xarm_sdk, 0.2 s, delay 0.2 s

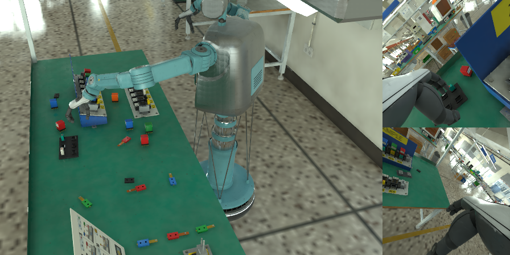R 441 -320 1076, 0 0 -100, 100 0 0, 96, tips 15 -11 123, 21 104 124, 4 105 125. L 541 563 907, 0 -1 -100, -73 -69 1, 54, tips 15 -13 124, 21 -81 125, 4 -82 125. Base. Camera -619 1693 1993, 36 -72 -59, -89 -46 3
right.set_servo_cartesian([441.5, -320.1, 1076.1, -180.0, 0.1, 90.0])
right.set_gripper_position(850)
right.move_thumb(15.3, -10.9, 123.4)
right.move_index(21.3, 104.2, 124.3)
right.move_middle(4.0, 105.2, 125.2)
left.set_servo_cartesian([541.0, 562.9, 907.5, 179.7, -0.2, -46.5])
left.set_gripper_position(475)
left.move_thumb(14.8, -12.6, 124.1)
left.move_index(21.1, -81.0, 125.4)
left.move_middle(3.7, -81.7, 125.3)
base.move(0.0, 0.0, 0.0)

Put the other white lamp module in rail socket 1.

right.set_servo_cartesian([441.5, -320.2, 1076.0, -180.0, 0.1, 90.0])
right.move_thumb(14.7, -11.6, 123.2)
right.move_middle(4.1, 105.8, 125.1)
left.set_servo_cartesian([547.4, 580.6, 873.8, 180.1, -0.5, -46.4])
left.set_gripper_position(474)
left.move_thumb(14.9, -12.7, 124.2)
left.move_index(21.0, -80.6, 125.4)
base.move(0.1, 0.2, 0.0)
